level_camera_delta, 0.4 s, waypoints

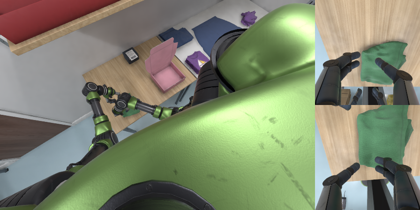R -276 818 211, -8 99 12, 82 0 57, 34, tips 0 -26 146, 12 25 147, -12 25 146. L -351 817 318, 4 100 -6, 87 0 50, 35, tips 0 26 146, 12 -25 146, -12 -26 146. Base. Camera 1700, 0 95 31, 100 0 0

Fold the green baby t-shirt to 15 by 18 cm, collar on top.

R493510495503504492500t500500500i500501500m500500500 L500509490503504493501t500501501i500500500m500500500 B500500500
